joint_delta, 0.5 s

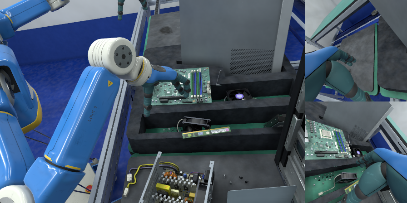R joints -9 72 33 125 73 -85 22, 433 -429 169, 0 0 -100, 100 0 0, 96, tips 15 -12 123, 21 106 124, 4 106 125. L joints 83 39 -49 97 57 -98 65, 606 25 246, 0 0 -100, -100 0 0, 96, tips 15 12 123, 21 -106 124, 4 -106 125. Torso joints 513. Base. Camera 207 -851 584, 31 70 -65, 83 -53 -17

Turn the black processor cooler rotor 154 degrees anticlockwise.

R504502495498500501501500 L499500499496499502498500 B500500500
